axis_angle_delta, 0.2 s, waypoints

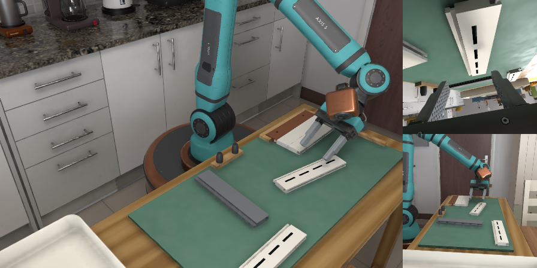R 473 289 813, 47 -60 -65, 79 62 0, 68. Camera 1279 53 1377, -83 -7 -55, -7 100 -1

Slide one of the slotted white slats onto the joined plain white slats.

position: 1.4 1.3 -0.3; rotation: 0.14 0.04 -0.99 3.2
